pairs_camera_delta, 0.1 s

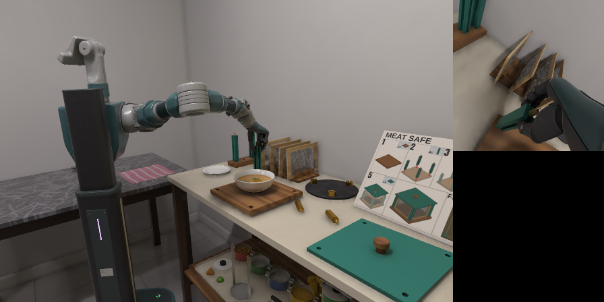R 140 -10 1305, 5 97 26, 81 -19 55, 21, tips 15 28 124, 24 64 126, 6 65 125, -10 43 56, -22 42 51. Base. Camera 476, -5 -97 -24

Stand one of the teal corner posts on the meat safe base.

position x=+0 y=-3 z=-1 grip=+1 thumb thumb_x=+0 thumb_y=-1 thumb_z=+0 index index_x=-1 index_y=+2 index_z=+0 middle middle_x=+0 middle_y=+2 middle_z=+0 ring ring_x=+0 ring_y=-1 ring_z=+0 little little_x=+1 little_y=-1 little_z=+0 | base forward=+0 left=+0 turn_left=+0.0
